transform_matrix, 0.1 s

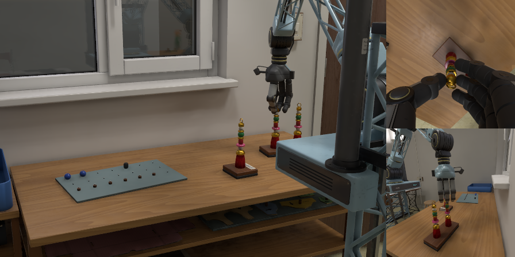R 757 -155 194, 1 1 -100, 55 -84 0, 15, tips 0 -19 175, 30 15 176, 0 19 178, -30 14 176. Base. Camera -875 940 629, 88 -39 -26, -41 -91 0
matrix: 0.836 0.549 0.006 0.757 0.549 -0.836 0.009 -0.155 0.009 -0.004 -1.000 0.194; gripper: 0.015; thumb: 0.000 -0.019 0.175; index: 0.030 0.015 0.176; middle: 0.000 0.019 0.178; ring: -0.030 0.014 0.176
base: 0.000 0.000 0.000

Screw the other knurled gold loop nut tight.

matrix: 0.985 0.170 0.000 0.757 0.170 -0.985 0.007 -0.157 0.001 -0.007 -1.000 0.193; gripper: 0.000; thumb: 0.000 -0.013 0.172; middle: 0.000 0.013 0.177
